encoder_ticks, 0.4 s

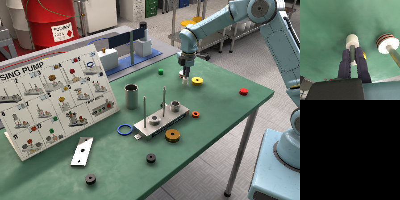R joints 31 40 18 90 -31 61 -74, 586 -191 73, 0 0 -100, 75 -66 0, 10. Torso joints 515. Base. Camera 241 816 693, 38 -71 -59, -88 -48 0
2404,2501,2249,3076,1700,2743,1204,10,515,0,0,2048

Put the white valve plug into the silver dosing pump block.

2332,2407,2277,3153,1709,2763,1321,0,515,0,0,2048
